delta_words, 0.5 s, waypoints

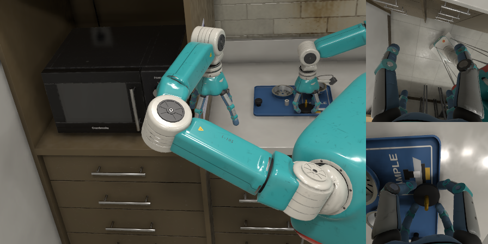R 347 1044 1546, 0 100 1, -82 1 -57, 56, tips 0 -35 122, 34 0 122, 0 34 122, -35 0 122. L 9 769 1139, 0 100 0, 65 0 76, 126, tips 0 73 123, 73 0 123, 0 -73 123, -73 0 123. Base. Camera 1073, -5 57 82, 100 9 0

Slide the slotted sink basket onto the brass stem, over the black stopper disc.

R left 6 up 43 away 13 open 15t500493501i508500501m500508501r492500501 L right 0
